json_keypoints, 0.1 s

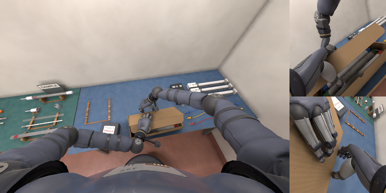R 495 -24 851, -1 -25 -97, -1 97 -25, 61, tips 12 8 124, 21 84 125, 4 84 125, -13 85 122, -27 87 109. L 379 -35 888, 35 -27 -90, -92 11 -39, 96, tips 9 7 123, 21 -105 124, 4 -105 125, -12 -105 121, -28 -103 103. Base. Head 0 56. Camera 120 1 1592, 57 0 -82, 0 -100 0
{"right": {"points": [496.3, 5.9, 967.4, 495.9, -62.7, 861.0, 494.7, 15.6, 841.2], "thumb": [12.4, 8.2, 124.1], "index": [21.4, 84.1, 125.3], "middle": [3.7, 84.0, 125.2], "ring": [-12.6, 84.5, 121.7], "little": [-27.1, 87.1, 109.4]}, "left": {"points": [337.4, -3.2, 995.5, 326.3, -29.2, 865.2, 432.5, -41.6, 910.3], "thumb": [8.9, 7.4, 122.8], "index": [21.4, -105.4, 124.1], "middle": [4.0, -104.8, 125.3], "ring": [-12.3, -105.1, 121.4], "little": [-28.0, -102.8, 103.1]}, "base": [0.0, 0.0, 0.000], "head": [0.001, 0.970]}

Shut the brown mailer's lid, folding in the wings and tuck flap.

{"right": {"points": [490.9, 1.5, 960.0, 488.5, -57.2, 850.4, 487.1, 6.3, 835.8], "thumb": [23.0, 14.3, 124.9], "index": [24.2, 83.4, 125.3], "middle": [3.8, 83.7, 125.3], "ring": [-12.5, 84.5, 121.7], "little": [-27.0, 86.3, 109.4]}, "left": {"points": [348.1, -5.1, 996.5, 335.4, -29.4, 866.4, 441.1, -40.6, 908.5], "thumb": [11.9, 5.4, 122.8], "index": [21.2, -103.7, 124.6], "middle": [4.0, -104.9, 125.3], "little": [-28.0, -102.6, 102.9]}, "head": [0.001, 0.968]}
